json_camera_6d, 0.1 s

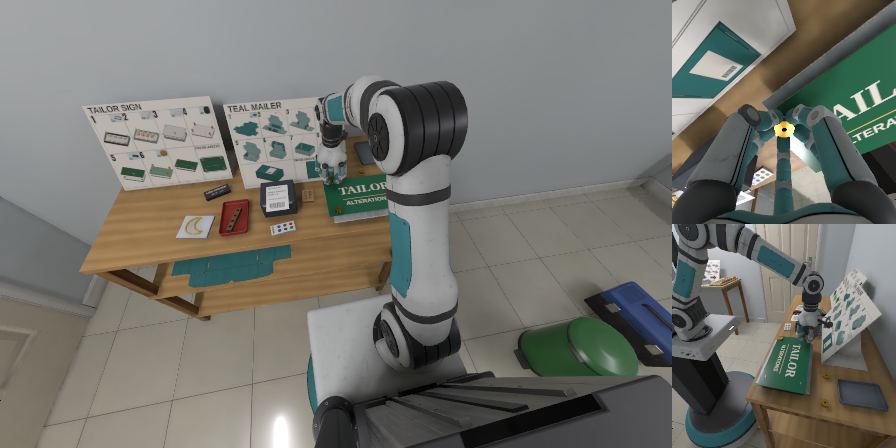R -15 -172 831, 0 57 82, 15 81 -57, 21, tips 0 -16 147, 16 -5 147, 11 16 146, -12 16 147, -18 -6 146. Base. Head -11 55. Camera 1468, 0 -57 -82
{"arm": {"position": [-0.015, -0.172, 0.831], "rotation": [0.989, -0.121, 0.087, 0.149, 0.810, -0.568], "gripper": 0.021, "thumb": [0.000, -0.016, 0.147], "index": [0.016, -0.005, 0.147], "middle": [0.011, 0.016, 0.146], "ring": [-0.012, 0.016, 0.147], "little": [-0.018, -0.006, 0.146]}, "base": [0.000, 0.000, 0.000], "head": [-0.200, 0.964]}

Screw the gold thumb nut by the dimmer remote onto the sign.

{"arm": {"position": [-0.014, -0.167, 0.839], "rotation": [0.989, -0.120, 0.087, 0.148, 0.810, -0.567], "gripper": 0.006, "thumb": [0.000, -0.007, 0.142], "index": [0.003, 0.000, 0.140], "middle": [0.004, 0.006, 0.140], "ring": [-0.002, 0.003, 0.139], "little": [-0.008, -0.002, 0.141]}, "base": [0.000, 0.000, 0.000], "head": [-0.200, 0.964]}
